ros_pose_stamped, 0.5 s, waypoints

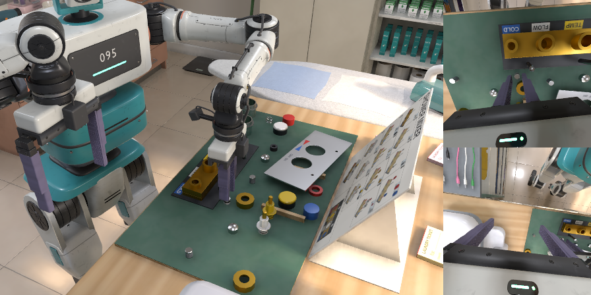R 371 -276 269, 0 0 -100, -21 98 0, 128. L 443 71 48, 0 0 -100, -29 96 0, 27. Base. Camera 944 -594 762, -50 65 -57, 79 62 0
right_pose: {position: {x: 0.3711, y: -0.2763, z: 0.2685}, orientation: {x: 0.105, y: -0.994, z: 0.002, w: 0.002}}
right_gripper: {position: 0.1280}
left_pose: {position: {x: 0.4433, y: 0.0708, z: 0.0480}, orientation: {x: 0.147, y: -0.989, z: -0.001, w: 0.002}}
left_gripper: {position: 0.0274}
base: {forward: 0.0000, left: 0.0000, turn_left: 0.000}

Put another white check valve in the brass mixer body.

left_pose: {position: {x: 0.4426, y: 0.0716, z: 0.0320}, orientation: {x: 0.147, y: -0.989, z: -0.001, w: 0.002}}
